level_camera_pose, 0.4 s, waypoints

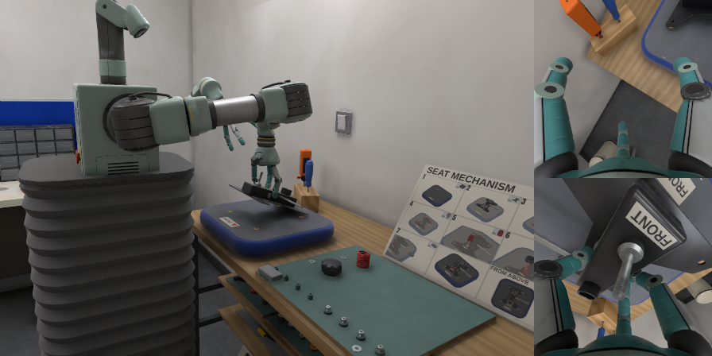R 2 343 1219, -1 100 -2, -62 1 78, 40, tips 0 -53 146, -6 11 144, -15 11 142. L -84 214 1504, 59 81 -4, -4 -1 -100, 142, tips 0 82 147, 71 -41 147, -71 -41 147. Base. Camera 479, 1 24 97, 100 -3 0
R501586555499600498438501578040t500500500i500500500m500500500 L479553626559581496496499400142t500500500i500500500m500500500 B500500500

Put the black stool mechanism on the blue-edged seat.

R498591554500600498439502579025t500543487i474469464m525482481 L479553626559581497496499400142
